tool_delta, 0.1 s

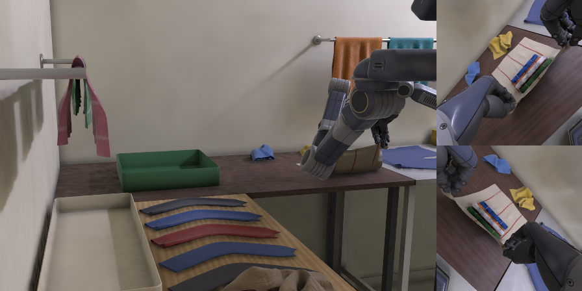R 625 347 1829, 8 99 -15, -46 17 87, 0, tips 14 41 125, 22 51 126, 4 48 125, -13 47 121, -27 49 109. L 434 348 1777, 0 98 -18, 4 -18 -98, 0, tips 15 -45 124, 21 -54 127, 4 -46 125, -13 -47 122, -27 -49 109. Base. Camera 468, 0 19 98, 100 0 0

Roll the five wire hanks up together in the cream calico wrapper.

R499503498499500500500t502517494i498490496m500496498r500500500l500500500 L499497498501500500500t501488496i499512495m500502499r500500500l500499500 B500500500
